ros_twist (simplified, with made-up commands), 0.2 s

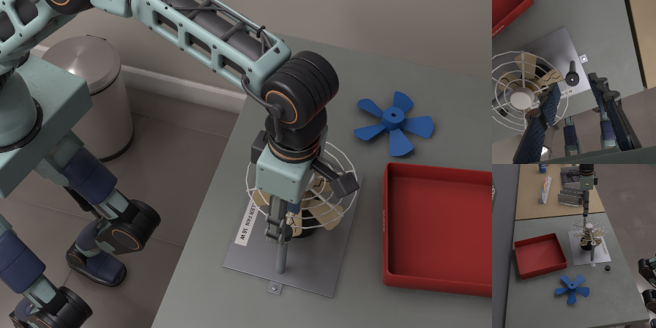R 621 7 178, -1 -1 -100, 10 -100 0, 50. Base. Camera 822 -453 1018, -29 50 -82, 86 51 0

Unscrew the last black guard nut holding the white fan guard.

twist: {linear: {x: 0.002, y: 0.006, z: -0.070}, angular: {x: 0.01, y: 0.01, z: 0.02}}
gripper: {position: 0.040}
cmd_vel: {linear: {x: 0.000, y: 0.000}, angular: {z: 0.00}}
